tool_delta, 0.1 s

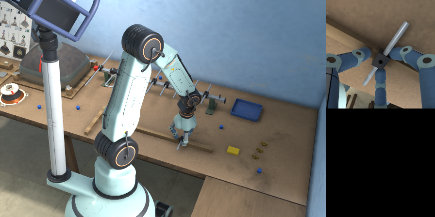R 87 1160 1074, -7 100 3, 93 7 -37, 34, tips 0 -25 147, 21 12 146, -22 12 147. Base. Camera 1915, 0 68 74, 100 0 0

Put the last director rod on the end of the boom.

R501500500500500500492t500505500i496498500m504498500 B500500500
